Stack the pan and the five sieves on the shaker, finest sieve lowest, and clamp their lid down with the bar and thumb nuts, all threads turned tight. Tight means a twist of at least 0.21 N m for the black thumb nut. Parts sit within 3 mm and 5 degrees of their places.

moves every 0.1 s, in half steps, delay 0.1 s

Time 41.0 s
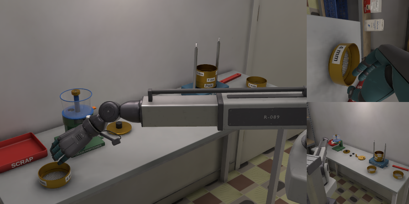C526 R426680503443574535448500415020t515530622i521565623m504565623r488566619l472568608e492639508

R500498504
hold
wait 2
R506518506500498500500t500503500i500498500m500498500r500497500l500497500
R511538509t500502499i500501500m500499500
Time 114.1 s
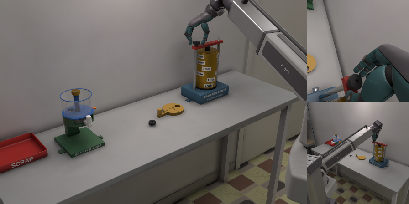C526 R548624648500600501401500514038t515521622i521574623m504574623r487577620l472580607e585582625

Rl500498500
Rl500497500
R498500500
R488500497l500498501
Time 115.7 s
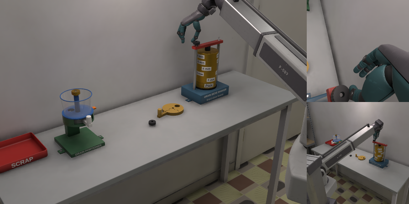C526 R541624653500600500401500513028t513531620i521574623m504574623r487575620l473576607e578581632

R523502479t500489502
R510500471t503490502
R498500468t506493501
R486500471t508497501
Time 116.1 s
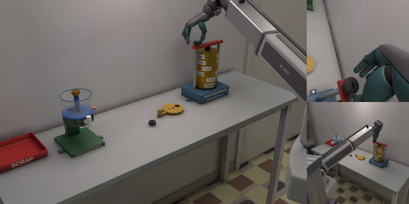C526 R545624649500600500401500513041t508518622i521574623m504574623r487575620l473576607e582582628

R475500478t508501500
R467500492t506504500
R466500506t503507499
R471502522t500508499
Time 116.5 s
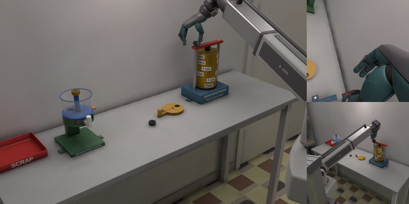C526 R540624645500600500401500513045t519514623i521574623m504574623r487575620l473576607e579582624

R482502533t497509499
R498500538t494508499
R516502537t492503500
R532504524t490497501
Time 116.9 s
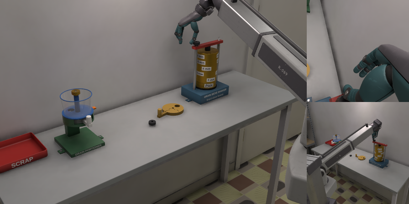C526 R538624651500600500401500514030t523529620i521574623m504574623r487575620l473576607e575581629

R537504510t490492502
R536504492t492487503
R527502478t497484503
R512502471t501486502
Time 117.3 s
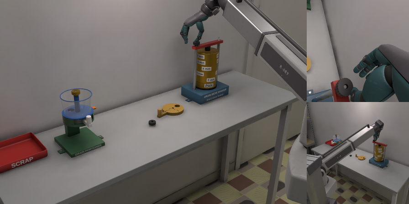C526 R544624652500600500401500513033t508527621i521574623m504574623r487575620l473576607e581582631

R500500468t505491501
R486500471t506496501
R475500480t505500500
R470500494t504503500
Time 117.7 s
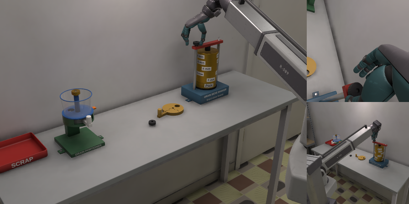C526 R544624646500600500401500513046t513513623i521574623m504574623r487575620l473576607e581582625

R466500506t503507500
R471502522t501509499
R480502533t497511499
R498502538t493511498
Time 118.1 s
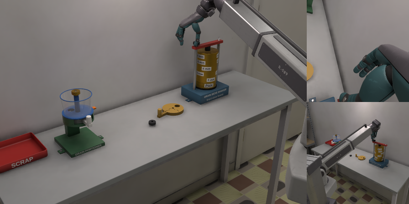C526 R538624647500600500401500514045t525514623i521574623m504574623r487575620l473576607e576582626

R516502539t491507499
R532504528t489500500
R537504512t489493501
R536504492t491488502
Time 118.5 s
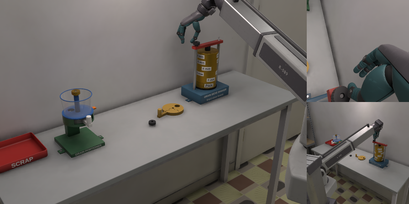C526 R541624653500600500401500514025t516534619i521574623m504574623r487575620l473576607e577582631

R527502478t496485503
R516502475t500486503
R511500477t505490502
R511500485t507495501
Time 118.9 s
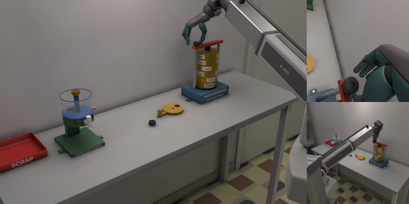C526 R546625649500600500401500513041t508518622i521574623m504574623r487575620l473576607e583582628

R516500497t505502500
Rt504505500
hold
hold
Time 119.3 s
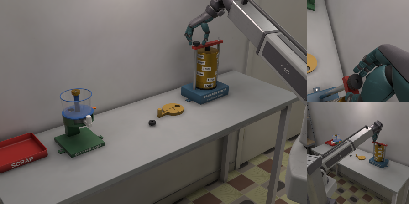C526 R548625648500600500401500513040t514519622i521574623m504574623r487575620l473576607e585582626

R500500500
R500500498
R495500490
R489500483
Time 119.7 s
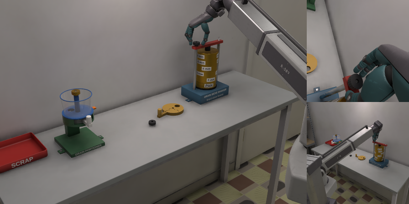C526 R548625648500600500401500513039t515521622i521574623m504574623r487575620l473576607e585582626

R475500486
R459500492
R456502501
R463502510
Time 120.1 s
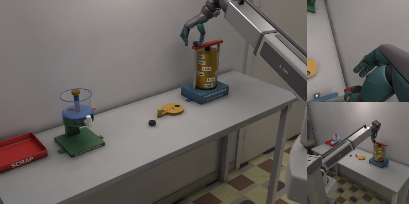C526 R542624645500600500401500513041t517518623i521574623m504574623r487575620l473576607e581582624

R471500524t497504499
R482500533t495506499
R500502538t491505499
R518504537t489501500
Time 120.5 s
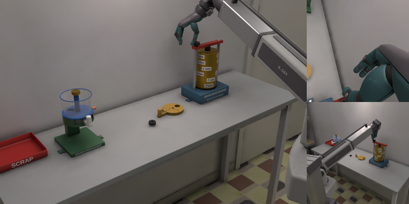C526 R537624649500600500401500514034t522525621i521574623m504574623r487575620l473576607e575582627

R530504524t489495501
R537502508t492491501
R534502492t497489502
R525502478t501489502
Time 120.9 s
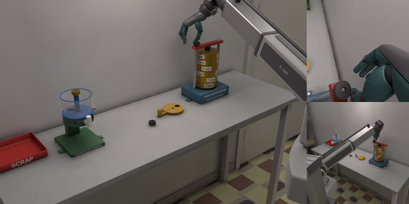C526 R543625653500600500401500513034t509525621i521574623m504574623r487575620l473576607e579582632

R510500471t503493501
R498500470t505497500
R486500475t505500500
R475500482t505503500
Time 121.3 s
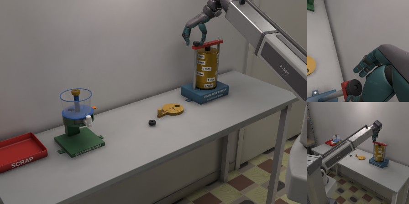C526 R545625647500600500401500513044t511515622i521574623m504574623r487575620l473576607e582583626

R468500494t504505500
R464500506t503508499
R471502522t500510499
R482502533t497511499
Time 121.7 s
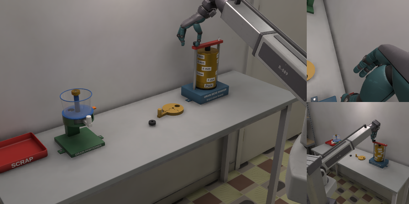C526 R539625646500600500401500513045t520514623i521574623m504574623r487575620l473576607e577582625

R498502540t493510499
R516504539t491504499
R530504526t489498500
R537504510t491492501
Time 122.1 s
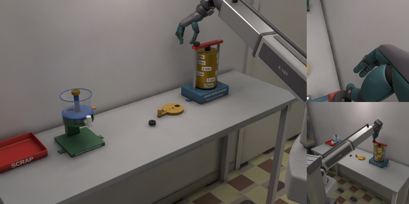C526 R539625652500600500401500513027t518532619i521574623m504574623r487575620l473576607e576582631

R534502492t494488502
R525502480t499486503
R516502475t502488503
R511500475t506492502
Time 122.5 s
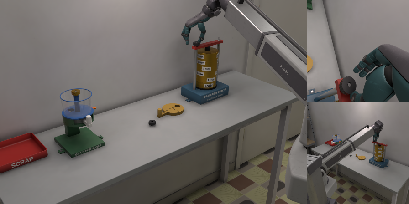C526 R545625651500600500401500513038t507522621i521574623m504574623r487575620l473576607e582583629

R511500487t506496501
R514502499t504502500
R510502501t502504500
hold
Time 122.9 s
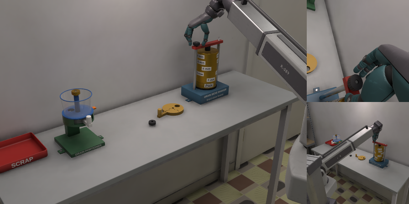C526 R548625648500600500401500513042t514518623i521574623m504574623r487575620l473576607e585583626

hold
hold
R498500502500504500500t500503500i500497500m500497500r500498500l500498500
R498500502500510500500t500506500i500493500m500494500r500494500l500494500
R498500500500516500500t500509500i500490500m500491500r500491500l500491500
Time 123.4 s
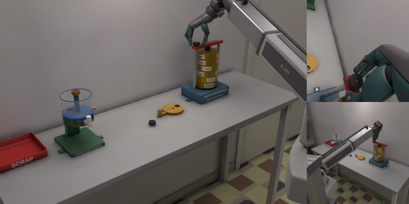C526 R548625648500600500401500514038t515521623i521573623m504573623r487574620l473576607e585583626

R498500500500528500500t500506500i500493500m500494500r500494500
R498500500500556500500t500506499i500494499m500494499r500494500l500494500
R500500500502582500500t501507498m500498499r500493500l500493500
R500500500502594500500t503519493i499489498m500495498l500495500
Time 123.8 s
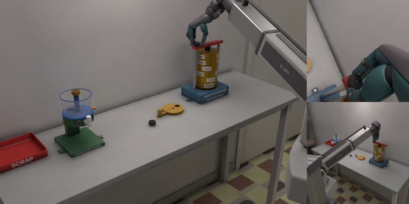C526 R548625648500600499408500539024t514527623i521566623m504566623r487566620l472567607e584583620

R498498500502596500500t504528487i499482495m500491496
R498498502502596500500t504529486i499480494m500490496
R498498502502596502500t504529487i499479494m501488496r500499500l500499500
R498496502502598500500m501489496r500499500l500498500
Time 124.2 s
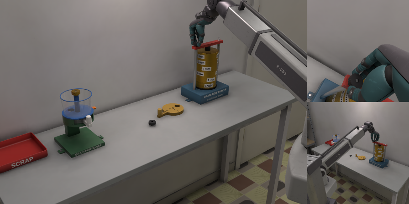C526 R548626648500600499456501590021t515530621i522565623m503566623r487560620l472562607e575584605

R498496502502598500500
R498496502502596500500t503528488
R500496502500594500500t503526489i498483495m500490496
R500496502500588500500t504524491i498484496
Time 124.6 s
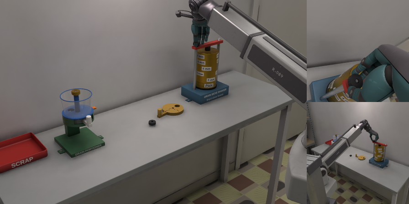C526 R548626648499600500528500596020t514530622i522565623m504566623r487559620l472560607e558584602

R500496502500578500500t504522491i498485496m501491497
R502496500500564500500t506521492i498486496
R502496500500552500500t507519493i498487497m501492497
R502498500498540500500t508518494
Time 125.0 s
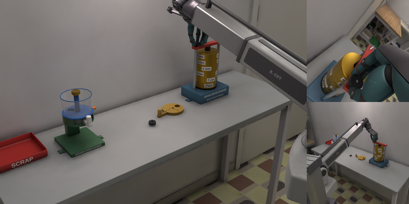C526 R548626649499600501576500564020t511530622i523564623m504566623r487559620l472560607e544583609

R500498500498528500500
Rt509518494i498489498m500493498
R500496498500504500500t510518494
Rt510517494i498491498
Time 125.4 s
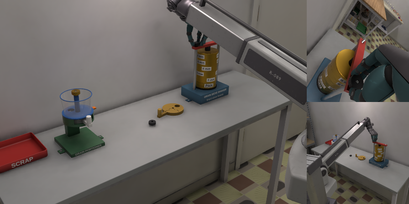C526 R548626649500600500588500547020t511529622i523563623m504566623r487559620l472560607e540583614

hold
Rt508513496i498493498m501495498
Rt502504499i499498499m500498499
Rt499500500i500501500m500501500
Rt499499500r500501500l500501500
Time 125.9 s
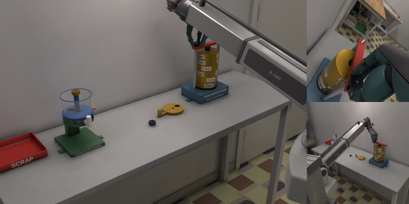C526 R548625649500600501589500546022t512528622i523565623m504566623r487559620l472560607e540583614

Rm500501500r500502500l500502500
R500500498t500499500i500499500m500501500r500502500l500502500
Rt500497500i500502500m500503500r500504500l500504500
Rt501494500i499506500m500506500r500508500l500509500
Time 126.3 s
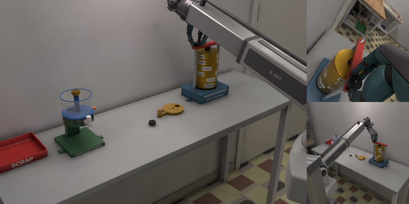C526 R548625649500600501589500546026t511526622i523567623m503568623r487561620l472562607e540582614

Rt502493499i499510499m500508499r500509500l500511500
Rt503495500i498508500r500510500l501509500
Rt502498500i499503500m501502500r500508500
Rl500504500
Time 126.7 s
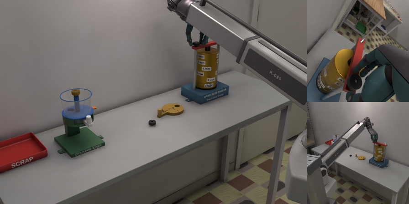C526 R548625648500600501589500546041t514520622i521576623m503576623r487572620l473574608e540582614

Rl500503500
hold
Rt501500500l500501500
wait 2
R496472496500496500500t500499500i500501500m500501500r500501500l500501500
R491448491500490498500
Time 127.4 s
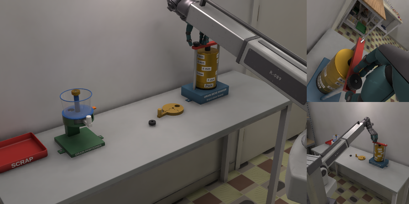C526 R548625648500600500589500546041t515520622i521575623m504575623r487575620l473577607e540582614

R483452477500476498500l500501500
R474470464500464500500
R469486456500458500500
R467498456500454500500
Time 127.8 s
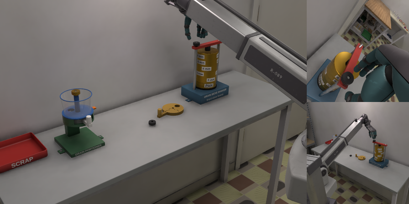C526 R545616644500600500580500560042t515519622i521576623m504576623r487576620l473578607e540575606

R469508460500454500500
R469516460498456500500
R470524462500456500500
R470530462500456500500
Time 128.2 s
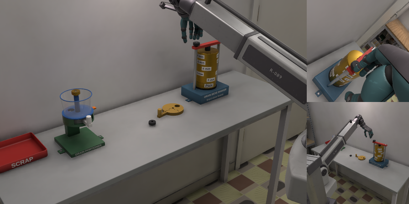C526 R538617634500600500554500584042t515519622i521576623m504576623r487576620l473578607e542576593

R472534462500456500500
R472538462500456500500
R472542464498456500500
R472544466498456500500
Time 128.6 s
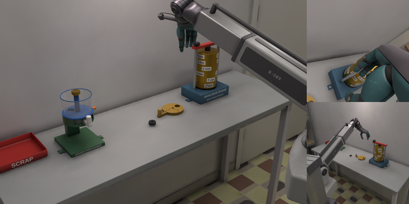C526 R531625626500600501523499597042t515519622i521576623m504576623r487576620l473578607e545583582

R472546466500456502500
R472548464500456500500
R472548466500456500500
R472548466498456500500
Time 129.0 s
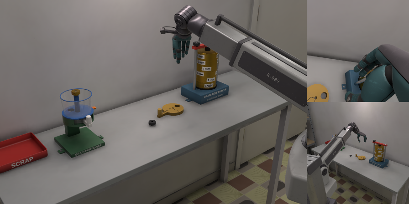C526 R525635618500600501489499599042t515519622i521576623m504576623r487576620l473578607e549592575

R472550466498456500500
R472548466500456500500
R474548466500456500500
R474548468498456500500
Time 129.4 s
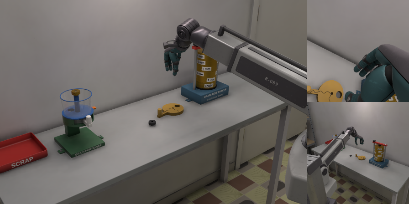C526 R519645610501600501457500590042t515519622i521576623m504576623r487576620l473578607e552601570

R472550468498456502500
R472548468498456502500
R474548468498456500500
R474548468498456500500
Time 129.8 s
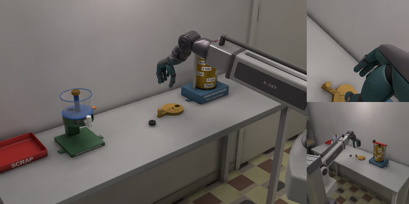C526 R512656602500600501429499571042t515519622i521576623m504576623r487576620l473578607e553610569

R472546466498456500500
R472548466500456500500
R474548468500456500500
R474550468498456498500
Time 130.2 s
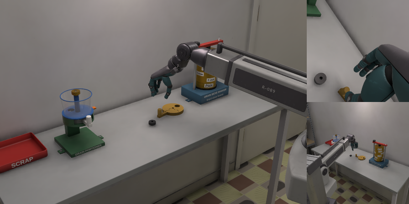C526 R506666594500600501410499543042t515519622i521576623m504576623r487576620l473578607e552618569

R472554468498456498500
R472558470498458500500
R480558475498468500500
R487550485498480500500
